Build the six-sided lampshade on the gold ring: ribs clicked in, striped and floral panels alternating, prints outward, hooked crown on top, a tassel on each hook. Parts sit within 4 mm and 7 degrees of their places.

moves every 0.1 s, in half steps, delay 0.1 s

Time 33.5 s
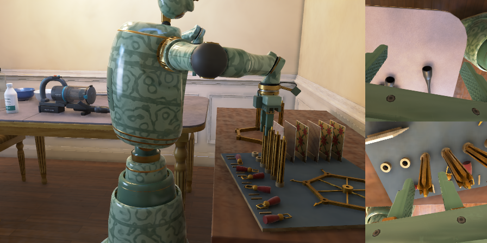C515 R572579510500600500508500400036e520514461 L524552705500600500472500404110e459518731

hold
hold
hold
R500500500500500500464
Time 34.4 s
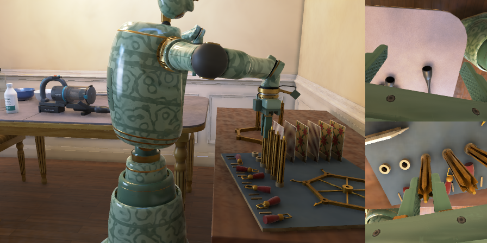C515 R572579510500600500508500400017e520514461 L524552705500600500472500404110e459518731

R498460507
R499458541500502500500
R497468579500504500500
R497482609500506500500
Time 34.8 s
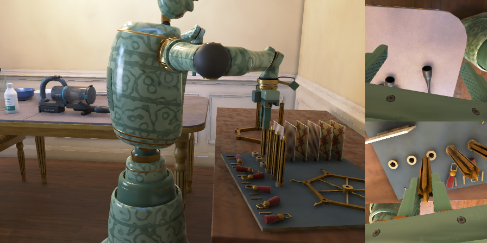C515 R572572519500600500507500400017e526516462 L523552705500600500472500404110e459518731

R497494627500506500500e608526552
R496498633500506500500
R496498633503506500500
R494500633503508500500
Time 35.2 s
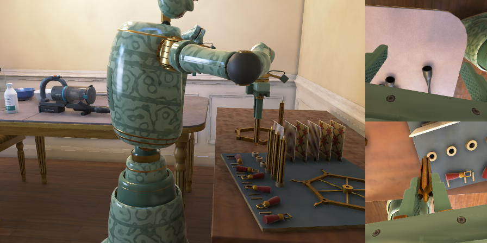C515 R571571546500600499502499400017e550521477 L524552705500600500472501404110e459518731

R495500631502508499500
R496500633502508499500
R496500633503506500500
R494498633503506500500e558500627
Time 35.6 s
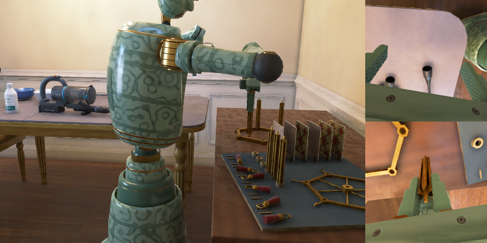C515 R570571575500600499497499400017e569521503 L524552705500600500472501404110e459518731

R494498633503508500500e545500631
R496500633503508500500e531498630
R498500632502508499500e518498630
R496502623502506499500e506502619
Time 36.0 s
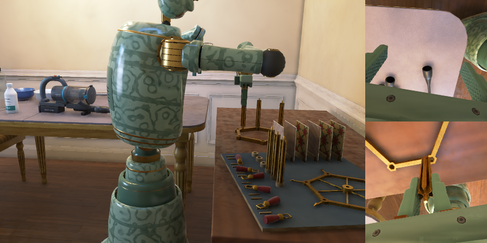C515 R569571603500600499492499400017e577520532 L524552705500600501472501404110e459518731

R495508607503506500500e497506603
R499518572e494514566
R502524538e493522535
R502518514
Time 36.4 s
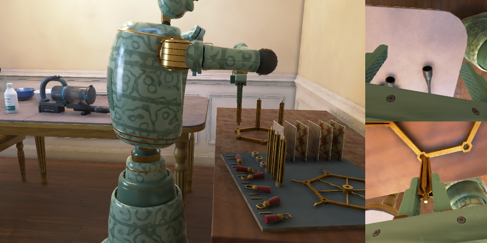C515 R568574620500600499490499401017e576522548 L524552705500600500472500404110e459518731

hold
hold
hold
R502510499
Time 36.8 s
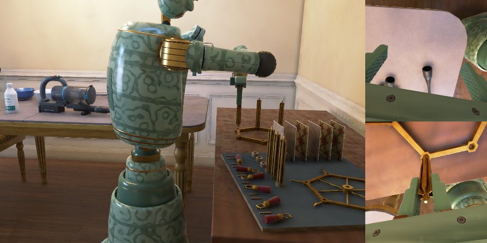C515 R568575620500600500489500401017e575523548 L524552705500600500472500404110e459518731

R500518497
R499520498
R499518498
R500516500
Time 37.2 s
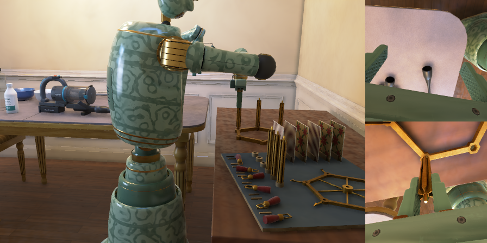C515 R568579620500600500489500401017e575526548 L524552705500600500472500404110e459518731

R500516500
R500516500
R499516498
R499522498
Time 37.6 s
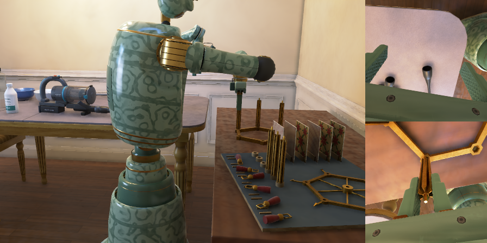C515 R568581620500600500489500401017e575527548 L523552705501600500472500404110e459518731

R502526499
R502526499
hold
R502518499
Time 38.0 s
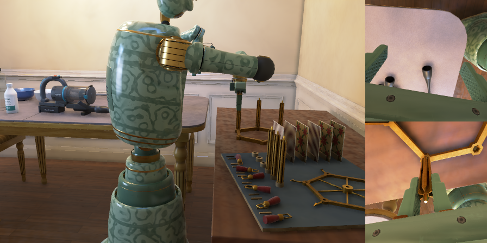C515 R568581620500600500489500401017e575528548 L523552705501600500472500404110e459518731

R502510499
R502502499
R502498499
R502496499
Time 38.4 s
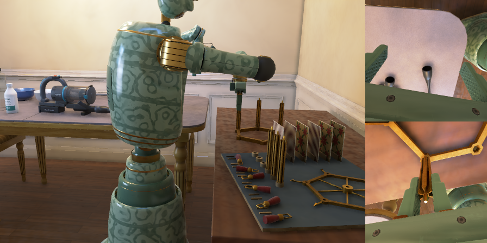C515 R568581620500600500489500401017e575527548 L524552705500600500472500404110e459518731

R499496498
hold
hold
R500498500500502500519
hold
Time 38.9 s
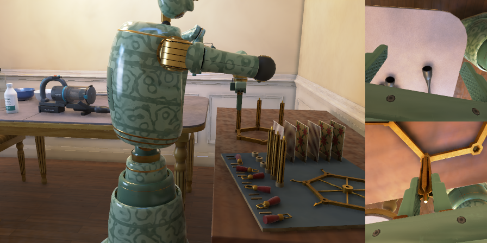C515 R568581620500600500489500401018e575527548 L524552705500600500472500404110e459518731

hold
hold
R499496498
R499482498
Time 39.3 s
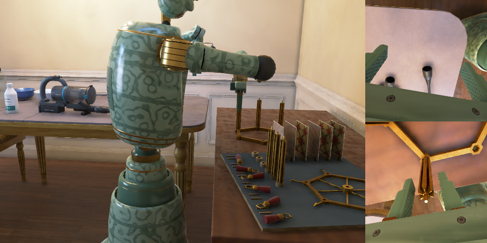C515 R569580620500600500489500401036e575527548 L524552705500600500472500404110e459518731

R499460498500498500500e503478500
R499432498e506456500
R501414489e506438492
R502430451500498500500e507448454
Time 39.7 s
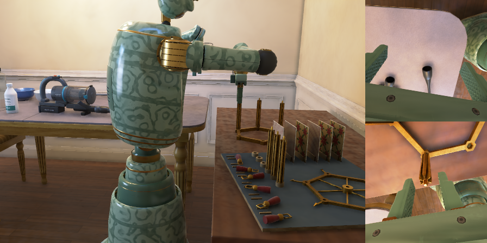C515 R569567619500600500489500401036e576518547 L524552705500600500472500404110e459518731

R502458408500496500500e506472410
R504484380500496500500e501494385
R505496371498494501500e490502376
R503502373498494501500e479506375
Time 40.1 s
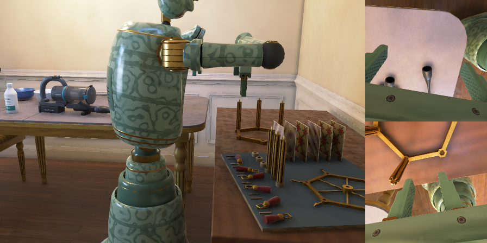C515 R570562597500600501493501400036e576515524 L524552705500600500472500404110e459518731

R502502371498494501500e466508373
R503504370e455510375
R503502370497496500500e443508380
R502504371497494500500
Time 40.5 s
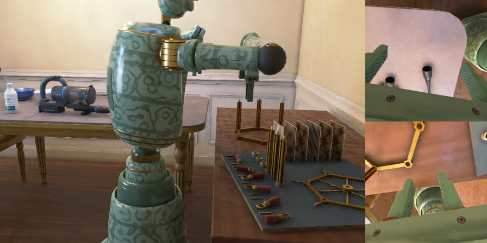C515 R571562569501600501497501400036e567517497 L524552705500600500472500404110e459518731

R503502373498494501500
R503502370498494501500
R503502370497494503500
R502502371497494500500
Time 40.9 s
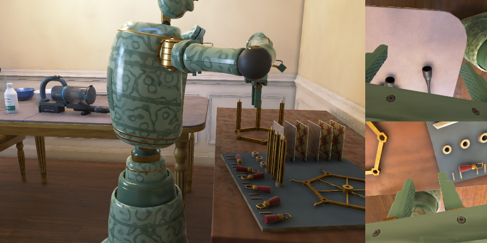C515 R571562542500600501501501400036e547517474 L524552705500600500472500404110e459518731

R502504371497494500500
R503502370
R505502371498496501500
R503502381498494501500
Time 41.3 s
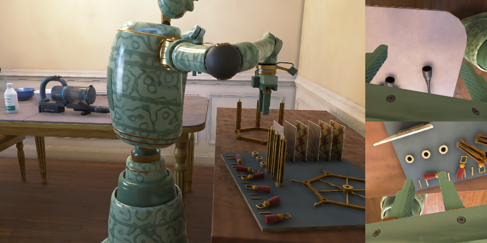C515 R572562516500600501505501400036e524514462 L524552705500600500472500404110e459518731

R502502395497494500500
R501506422
R502508451
R500504476
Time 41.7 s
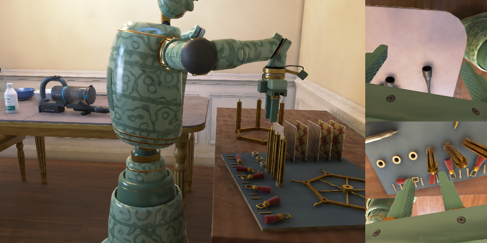C515 R573564498500600500507500400036e512512459 L524552705500600500472500404110e459518731

hold
hold
R500500500
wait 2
R500516500
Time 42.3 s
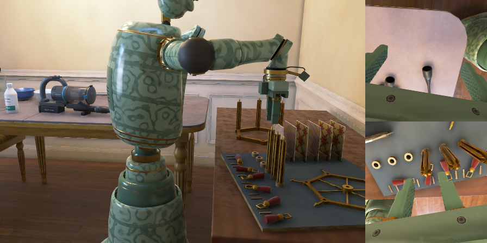C515 R573564498500600500507500400036e512511459 L524552705500600500472500404110e459518731

R500536500500498500500
R500552500
R500560500
R500554500
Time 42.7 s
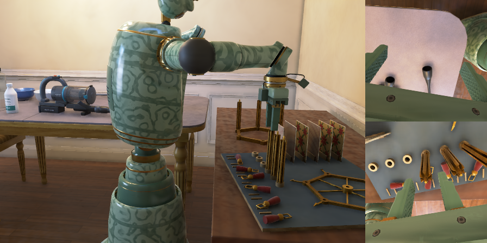C515 R573572498500600500508500400036e512512459 L524552705500600500472500404110e459518731

R498540501
R497522500
hold
hold
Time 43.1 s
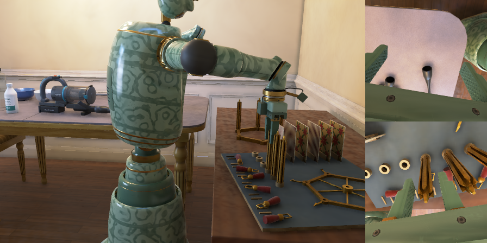C515 R573580498500600500508500400036e513512459 L524552705500600500472500404110e459518731

R500498500
R500498500500500500464
hold
hold
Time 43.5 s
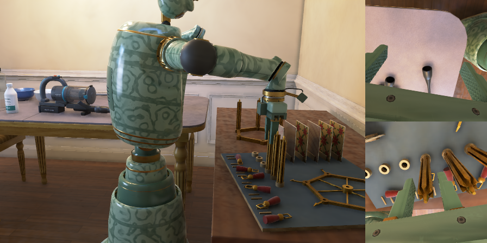C515 R573580498500600500508500400017e513512459 L524552705500600500472500404110e459518731

hold
R500496500
R500482500
R498464504
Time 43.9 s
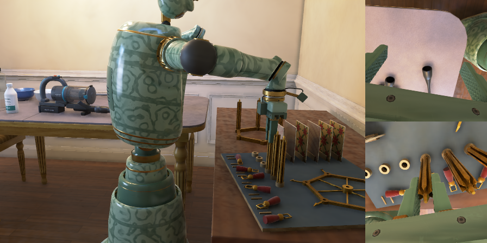C515 R573578498500600500508500400017e513512459 L524552705500600500472500404110e459518731

R499460535500502500500
R501466571500504500500
R504480602500506500500
R506492619500506500500
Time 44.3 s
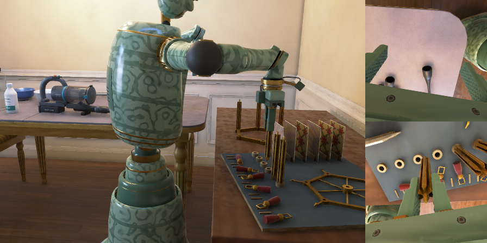C515 R573571511500600500505500400017e521514461 L524552705500600500472500404110e459518731

R505498625500506500500e606526543
R507500627503506500500e607518553
R514498626503508500500e610516569
R526500621501508502500
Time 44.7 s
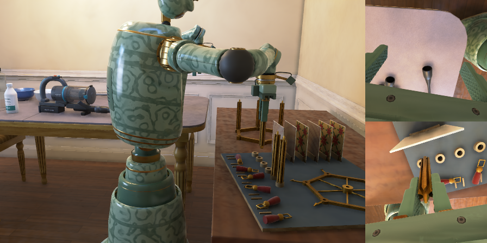C515 R575571538500600500501500400017e545519473 L524552705500600500472500404110e459518731

R549500611502508499500
R569500601502506499500
R581500596502506499500
R584500594502508499500
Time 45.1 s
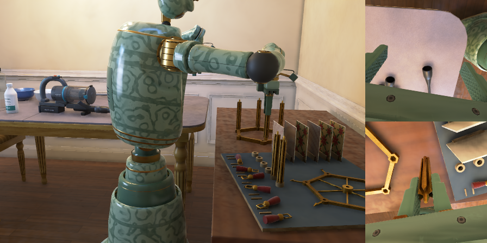C515 R589571561499600499496499400017e564521493 L524552705500600500472501404110e459518731

R586498592502508499500
R584500591502506499500
R579504585503506497500
R569508573502506496500
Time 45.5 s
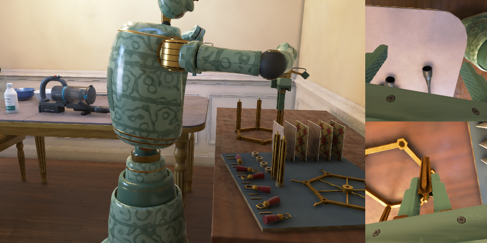C515 R606571581499600500491500400017e574521516 L524552705500600500472500404110e459518731

R546516547500504497500
R525524523
R511518506
hold
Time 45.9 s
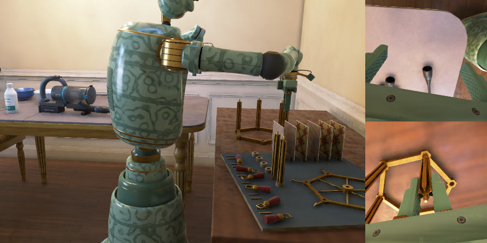C515 R613575588500600500489500401017e576523526 L524552705500600500472500404110e459518731

hold
hold
R500506497
R500512497
R500516497
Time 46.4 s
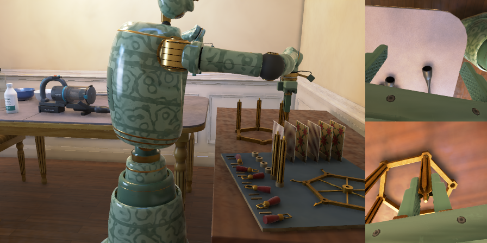C515 R613576588500600500489500401017e576524525 L524552705500600500472500404110e459518731

R500518500
R500518500
R499516498
R499514498
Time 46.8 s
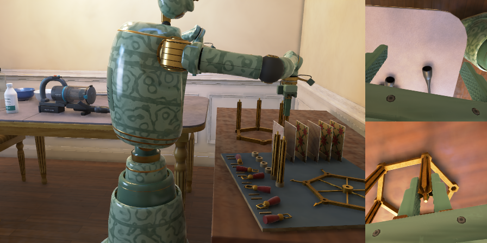C515 R613580588500600500489500401017e576526526 L524552705500600500472500404110e459518731

R499514498
R500520500
R500526500
hold
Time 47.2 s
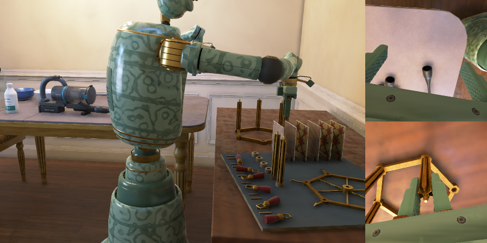C515 R613581588500600500489500401017e575527526 L523552705501600500472500404110e459518731

R500522497
R500516497e496516498
R500508497
R500500497
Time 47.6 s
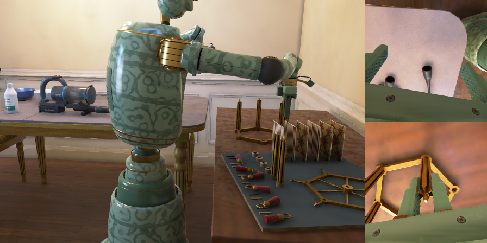C515 R613581588500600500489500401017e575528526 L523552705500600500472500404110e459518731

R502496499
R500494500
hold
hold
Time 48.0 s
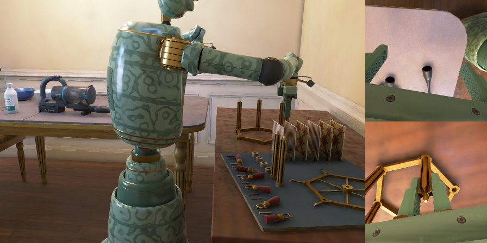C515 R613580588500600500489500401017e575527526 L524552705500600500472500404110e459518731

hold
R499498498501500502519
hold
hold
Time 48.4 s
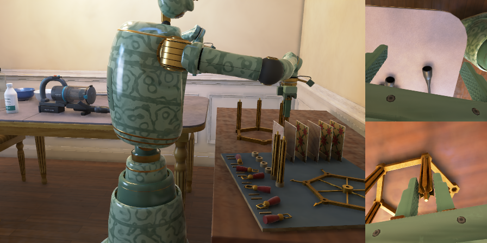C515 R613580588500600500489500401036e575527526 L524552705500600500472500404110e459518731

hold
R500496500
R500480500
R500460500499500498500
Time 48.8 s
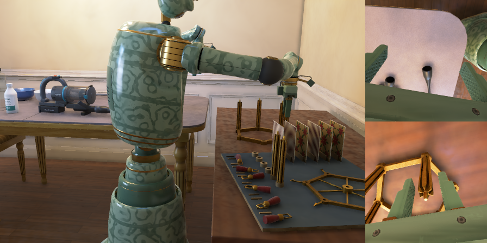C515 R613578588500600500489500401036e575526526 L524552705500600500472500404110e459518731

R499432498
R495414488
R481430450500498500500
R465462411500496500500
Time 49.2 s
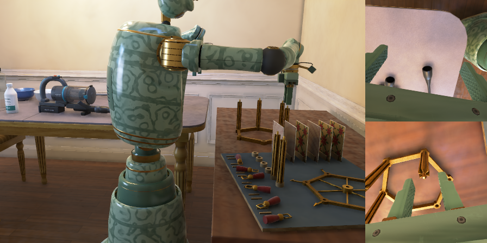C515 R611564584501600499490500401036e575517521 L524552706500600500472500404110e459518731

R457488386501494502500
R454498381500494503500
R452502380498494501500
R452502380498494501500
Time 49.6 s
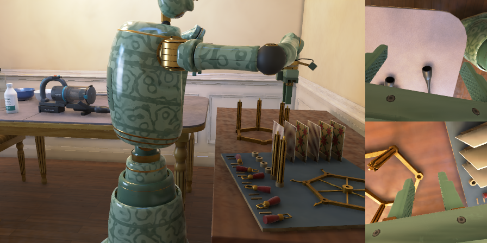C515 R602562559501600500494500400036e566516496 L524552705500600500472500404110e459518731

R453502379500494503500e429510403
R453502379500494503500
R453502379498494501500
R453502382498494501500
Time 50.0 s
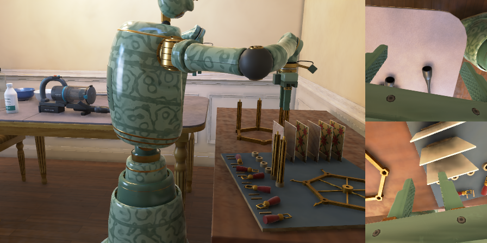C515 R593562534501600500499500400036e549517476 L524552705500600500472500404110e459518731

R453502379498494501500
R453502379498492501500
R453502379
R453502382498494501500
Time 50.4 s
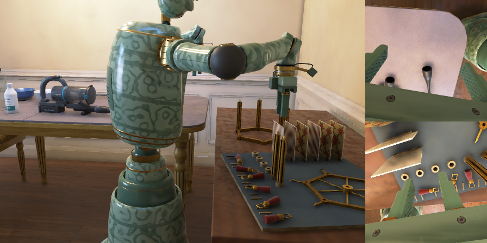C515 R583562508501600500503500400036e526514463 L524552705500600500472500404110e459518731

R457500392498494501500
R463500405498494501500
R474504430e447500491
R483508453e468500496
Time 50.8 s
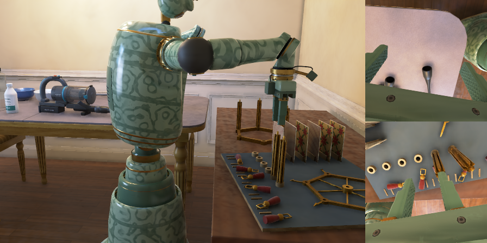C515 R575563488500600500507500400036e509512458 L524552705501600500472500404110e459518731

R492504478e482500497
hold
R500500500500500500500
hold
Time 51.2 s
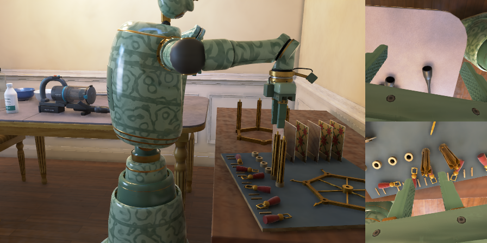C515 R574564485500600500507500400036e507512458 L524552705500600500472500404110e459518731

R500500500
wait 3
R498498501
hold
hold
R500500500
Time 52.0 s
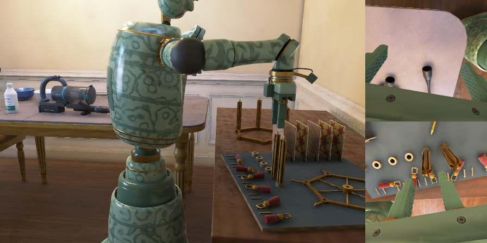C515 R574564485500600500507500400036e507512458 L524552705500600500472500404110e459518731

hold
R500508500
R500524500
R500544500
R499558498500498500500
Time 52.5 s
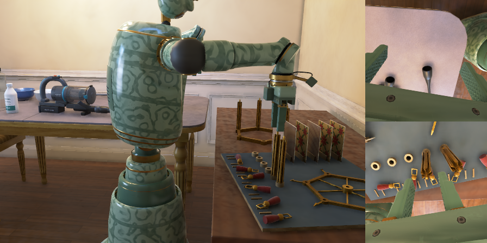C515 R574569485500600500507500400036e507512458 L524552705500600500472500404110e459518731

R499558498
R500548500
R498530501
R498512501
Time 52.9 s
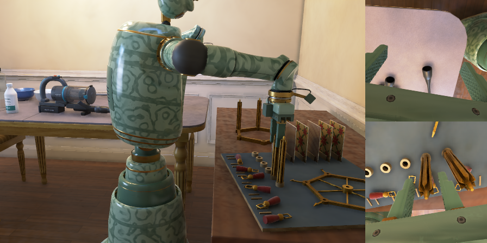C515 R574579485500600500508500400036e508512458 L524552705500600500472500404110e459518731

hold
hold
R500498500500500500464
hold
hold
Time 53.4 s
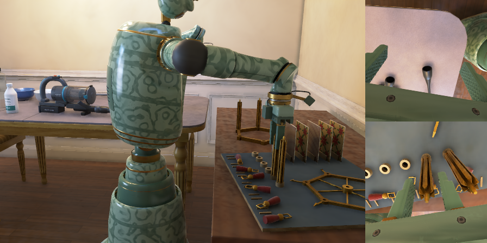C515 R574580486500600500508500400019e508512458 L524552705500600500472500404110e459518731

hold
R500496500
R498480501
R498464507
